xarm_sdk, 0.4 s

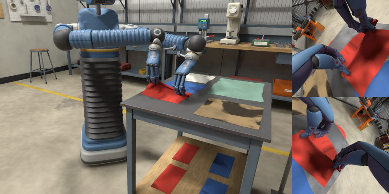R 781 235 863, -8 4 -100, 87 -48 -8, 0, tips 15 32 144, 25 42 143, 9 45 143, -10 42 138. L 878 342 835, -4 6 -100, -58 81 7, 29, tips 15 -19 144, 23 -64 142, 6 -64 142, -10 -64 137. Camera 1753 -79 1141, -91 25 -34, 26 97 2
right.set_servo_cartesian([781.2, 234.8, 862.7, -175.1, 0.2, 61.1])
right.set_gripper_position(0)
right.move_thumb(15.0, 32.4, 144.1)
right.move_index(24.9, 42.4, 142.6)
right.move_middle(9.2, 45.4, 143.3)
right.move_ring(-10.4, 41.8, 137.6)
left.set_servo_cartesian([878.0, 341.9, 834.6, 176.0, 0.3, -144.8])
left.set_gripper_position(215)
left.move_thumb(15.0, -19.5, 144.4)
left.move_index(23.1, -63.7, 142.2)
left.move_middle(6.2, -64.0, 142.5)
left.move_ring(-10.4, -64.4, 137.3)

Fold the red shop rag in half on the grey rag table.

right.set_servo_cartesian([781.2, 234.8, 862.8, -175.2, 0.1, 61.1])
right.move_thumb(18.3, 73.8, 134.9)
right.move_index(16.4, 23.4, 131.8)
right.move_middle(5.5, 30.6, 135.3)
right.move_ring(-10.4, 41.7, 137.6)
left.set_servo_cartesian([877.3, 342.0, 811.2, 175.9, 0.1, -144.8])
left.set_gripper_position(216)
left.move_thumb(15.1, -19.1, 144.4)
left.move_index(23.1, -63.8, 142.2)
left.move_middle(6.0, -63.8, 142.5)
left.move_ring(-10.4, -64.3, 137.2)
